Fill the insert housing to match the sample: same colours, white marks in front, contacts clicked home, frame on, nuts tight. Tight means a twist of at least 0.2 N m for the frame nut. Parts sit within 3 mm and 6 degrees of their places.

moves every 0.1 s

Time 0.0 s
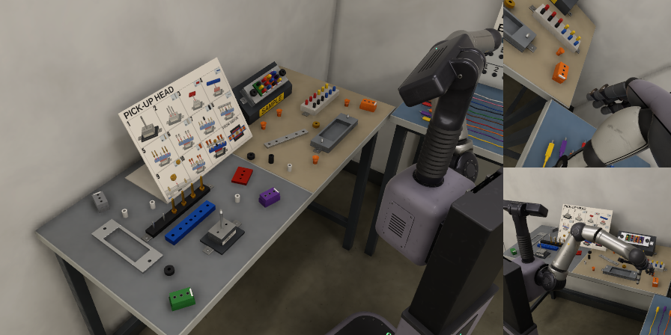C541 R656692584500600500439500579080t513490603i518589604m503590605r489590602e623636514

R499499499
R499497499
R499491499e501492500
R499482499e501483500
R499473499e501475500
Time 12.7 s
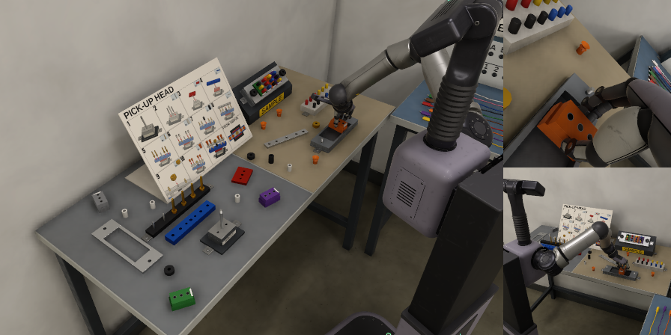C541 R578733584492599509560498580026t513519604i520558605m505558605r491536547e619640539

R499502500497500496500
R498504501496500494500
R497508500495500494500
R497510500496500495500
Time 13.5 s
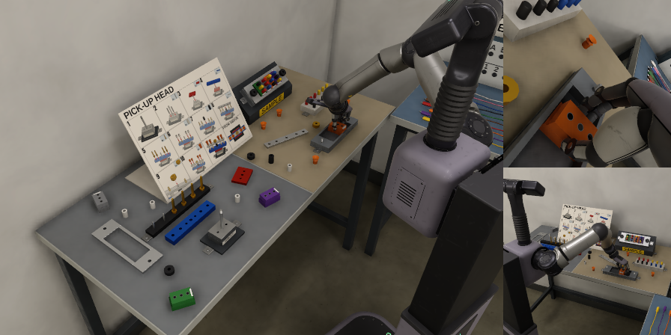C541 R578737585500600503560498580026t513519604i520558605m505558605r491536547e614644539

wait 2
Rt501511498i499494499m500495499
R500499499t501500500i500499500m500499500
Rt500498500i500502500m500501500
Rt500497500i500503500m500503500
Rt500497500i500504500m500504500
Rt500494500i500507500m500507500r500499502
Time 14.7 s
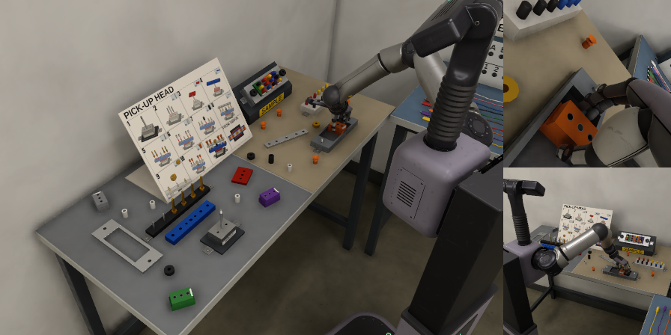C541 R578737585500600503560498580042t513512604i520567606m505566606r492534552e614644539

R499477498
R495464490500499500500t500493500i500507500m500507500r500500502
R488459476500497500500t500488500i500512500m500512500
R480462460500496500500
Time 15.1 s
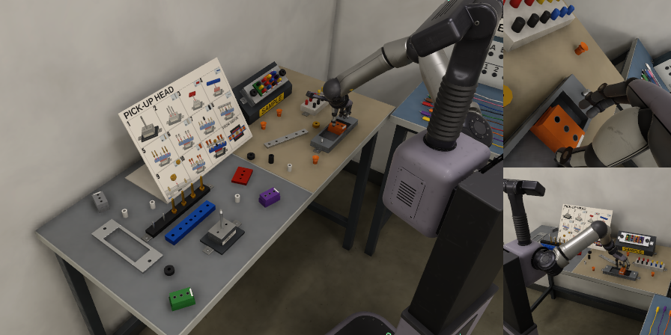C541 R576729583500600503559498581053t513506605i520573606m505572606r492534555e617638538

R474470448500494500500
R470478441500494500500
R469483438500493500500
R469485437500494499500
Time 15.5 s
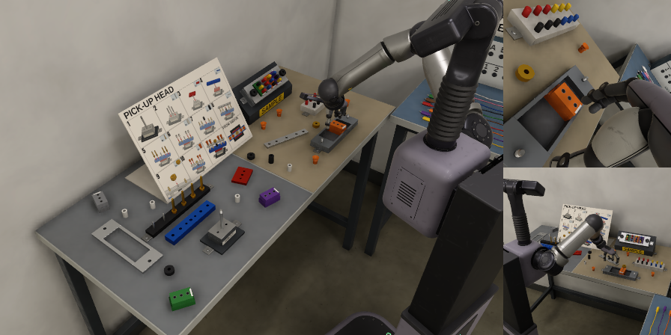C541 R568720566499600503554498584066t513500604i520579606m505578606r492534555e614631532

R469485437500494499500e476483478
R471486441500494499500
R475488449500495500500
R482491461499496500500
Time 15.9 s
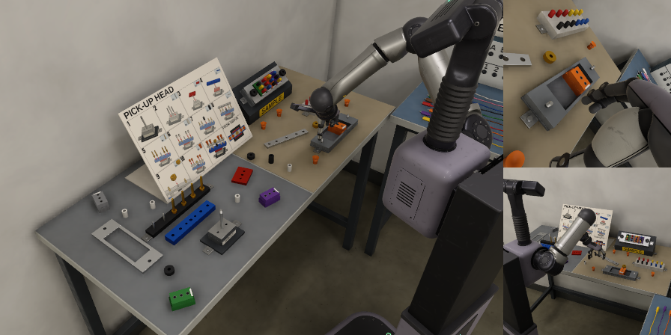C541 R559716547500600504548497588066t513500604i520579606m505578606r492534555e606626526

R489494477
R495497489
hold
hold
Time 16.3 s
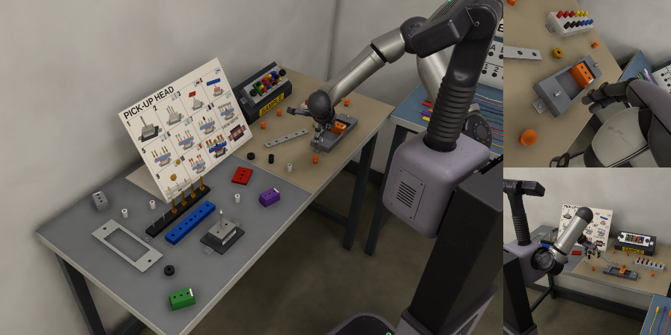C541 R556715541500600503546498589066t513500604i520579606m505578606r492534555e604625524

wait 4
R500500500
hold
hold
B501501502
B503504509
B506508519
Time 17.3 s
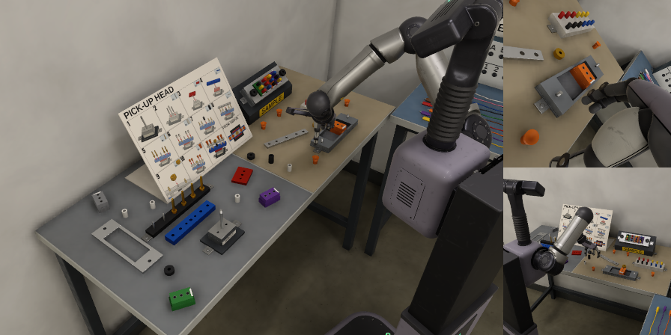C541 R555715541499600502545498589066t513500604i520579606m505578606r492534555e603625524

B510513530
B514517540
B517522550
B520526559
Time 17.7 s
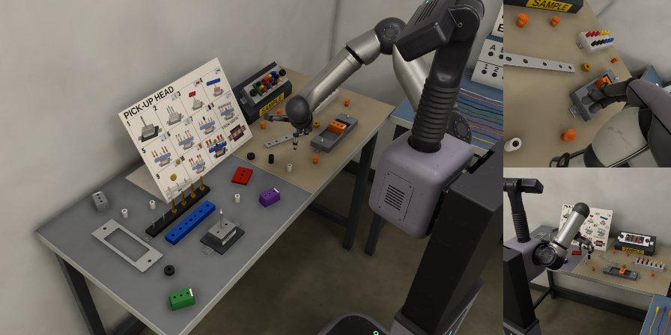C541 R535715534499600502535498594066t513500604i520579606m505578606r492534555e584625522

B522529566
B523531572
B524533576
B526535580
